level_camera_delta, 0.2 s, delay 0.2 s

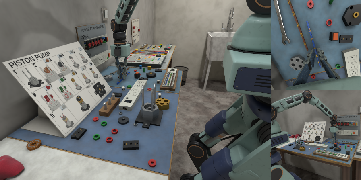R -89 341 913, 0 100 0, 95 0 -32, 12. Base. Camera 368, -1 44 90, 100 3 0

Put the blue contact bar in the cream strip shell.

R500497500500500500488 B500500500
